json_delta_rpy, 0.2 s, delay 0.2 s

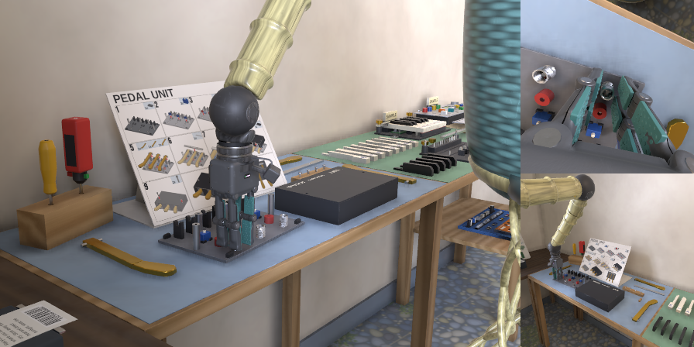R 594 47 35, 0 0 -100, -7 100 0, 24. Camera -124 826 432, 62 -74 -26, -76 -65 0

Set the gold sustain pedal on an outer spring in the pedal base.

{"arm": {"position": {"x": 0.5, "y": 0.8, "z": 9.9}}}
